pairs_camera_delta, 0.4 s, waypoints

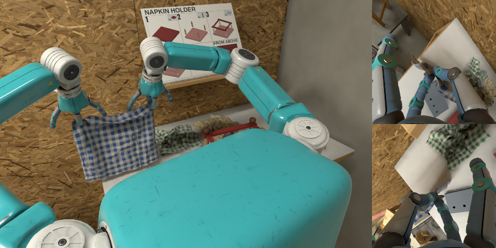R -124 -71 813, -16 58 79, 39 78 -49, 0, tips 0 -2 122, 75 0 122, 0 6 123, -75 0 122. L -337 -15 732, -16 60 79, -42 -76 49, 0, tips 0 6 123, 76 0 122, 0 -7 123, -75 0 122. Base. Camera 603, -4 -87 -49

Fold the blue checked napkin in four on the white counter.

R: position x=+9 y=+11 z=+7 rotation rx=+7.0 ry=+0.4 rz=+7.4 grip=+1 thumb thumb_x=+0 thumb_y=+33 thumb_z=-35 index index_x=+0 index_y=+0 index_z=+0 middle middle_x=+0 middle_y=-43 middle_z=-58 ring ring_x=+0 ring_y=+0 ring_z=+0 | L: position x=+2 y=+14 z=+4 rotation rx=+7.8 ry=-3.2 rz=+0.2 thumb thumb_x=+0 thumb_y=-37 thumb_z=-37 index index_x=+0 index_y=+0 index_z=+0 middle middle_x=+0 middle_y=+43 middle_z=-59 ring ring_x=+0 ring_y=+0 ring_z=+0 | base forward=+0 left=+0 turn_left=+0.0
